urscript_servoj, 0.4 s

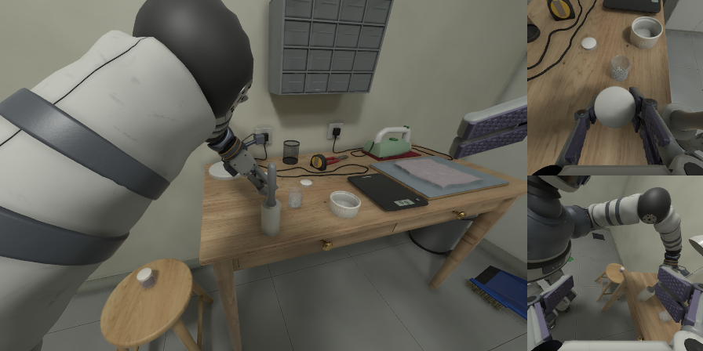R joints 152 58 79 107 -9 -68 95, 314 -69 1072, -28 86 -42, 82 44 36, 120. L joints 153 -14 -42 91 -93 67 -108, 566 248 858, 45 -40 -80, -66 -75 0, 44. Torso joints 364. Camera 153 42 1146, 78 40 -49, 46 -89 0
servoj([2.6456, 1.0065, 1.3776, 1.8691, -0.1634, -1.1839, 1.6514]) # right
rq_move(0) # right
servoj([2.6785, -0.2413, -0.7390, 1.5841, -1.6208, 1.1753, -1.8856]) # left
rq_move(161) # left
set_torso([0.364])

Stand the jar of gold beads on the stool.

servoj([2.7304, -0.2407, -0.7643, 1.7195, -1.5964, 1.1559, -1.9314]) # left
rq_move(168) # left
